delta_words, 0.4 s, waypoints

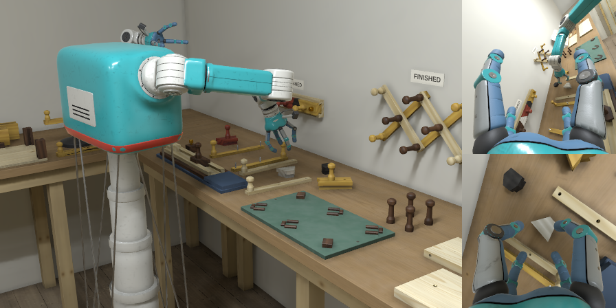R 176 557 1969, 35 93 10, -90 37 -25, 66, tips 0 -40 123, 39 0 123, 0 39 123, -40 0 123. L -223 204 2178, 84 7 -53, -53 -1 -85, 126, tips 0 73 123, 73 0 123, 0 -73 123, -73 0 123. Base. Camera 1519, -1 29 96, 100 3 0

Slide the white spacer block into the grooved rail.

R right 6 down 60 near 1 tipaway 0 open 1t500501500i500500500m500500500r500500500 L left 1 near 1 tipaway 0 B499500500
